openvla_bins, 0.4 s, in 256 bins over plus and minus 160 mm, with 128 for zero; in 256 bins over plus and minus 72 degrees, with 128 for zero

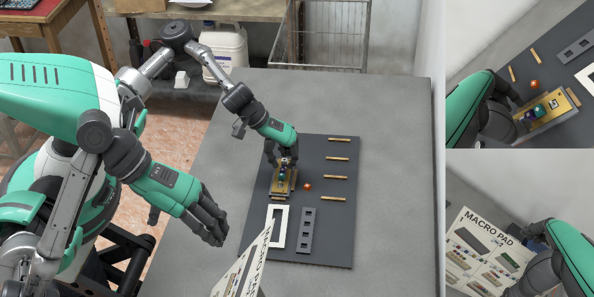R -57 121 933, 10 75 65, 97 9 -25, 96, tips 15 -12 123, 21 106 124, 4 106 125, -13 107 122, -28 104 102. L 155 40 1497, 10 76 65, -97 -5 22, 11, tips 15 -29 124, 15 -65 126, 6 -43 74, -10 -40 66, -21 -39 59. Base. Camera 1077, -10 -76 -65

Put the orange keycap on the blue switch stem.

128 128 128 128 128 128 255 128 128 128 128 128 128 128 128 128 128 128 128 128 128 128 165 120 123 131 155 152 28 128 128 128 128 128 128 128 128 128 128 128 128 128 128 128 128 128 128
